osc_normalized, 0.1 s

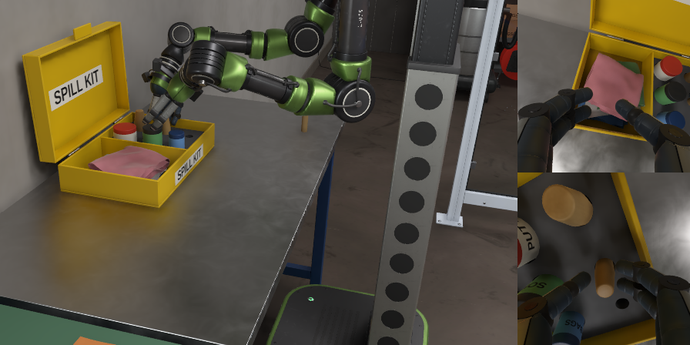R 583 48 79, 1 0 -100, -31 -95 0, 29, tips 0 -24 145, 12 22 147, -12 22 146. L 486 326 201, 64 0 -77, 11 -99 10, 26, tips 0 22 145, 12 -21 147, -12 -21 146. Base. Camera -96 1570 713, 23 -87 -43, -96 -27 4

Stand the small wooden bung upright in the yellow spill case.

[-0.006, -0.005, 0.057, -0.001, 0.001, -0.007, 0.54, 0.000, 0.000, 0.000, 0.000, 0.000, 0.000, 0.000, 0.000, 0.000, 0.000, 0.000, 0.000, 0.000, 0.000, 0.000, 0.58, 0.000, 0.000, 0.000, 0.000, 0.000, 0.000, 0.000, 0.000, 0.000, 0.000, 0.000, 0.000]
